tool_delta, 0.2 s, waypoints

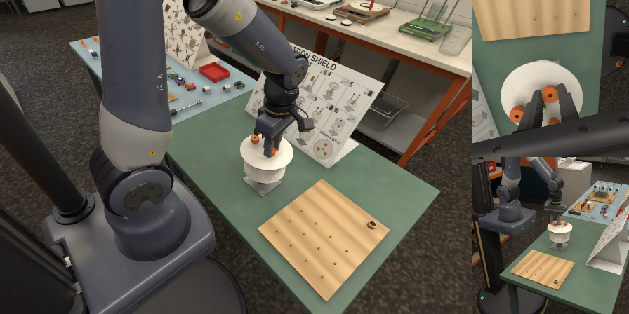R 100 464 474, 0 100 0, -63 0 -77, 23. Base. Camera 644, 1 72 69, 100 -2 0

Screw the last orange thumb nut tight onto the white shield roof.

R500499500500500556490 B500500500
